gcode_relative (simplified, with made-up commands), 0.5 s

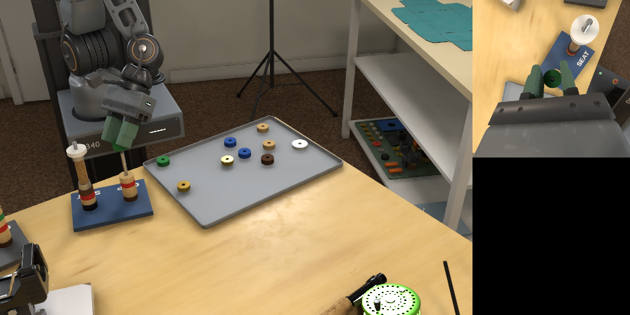R 421 -6 173, 39 -52 -76, -80 -60 0, 30. Base. Camera 1396 -92 729, -79 28 -55, 36 93 -4

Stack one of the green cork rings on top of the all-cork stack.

G91 G1 X0.4 Y0.4 Z-40.4 A0.0 B0.0 C0.0 S24.4
